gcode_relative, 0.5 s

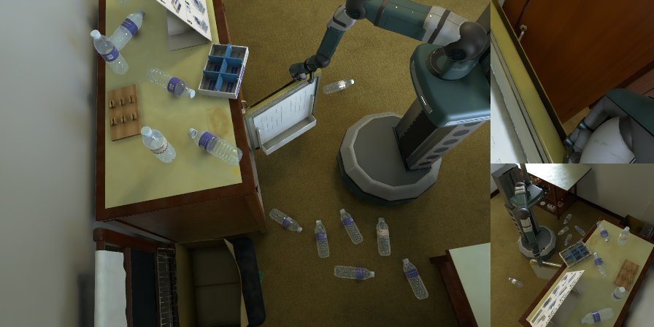R 508 -328 603, 0 0 -100, 79 -61 0, 0, tips 21 44 80, 18 45 124, 6 43 74. Base. Camera 716 631 2001, 7 -36 -93, -99 11 -12

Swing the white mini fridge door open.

G91 G1 X19.3 Y-35.4 Z27.9 A0.2 B-0.3 C-1.3 S0.0
M100 (index) -0.2 2.9 0.8
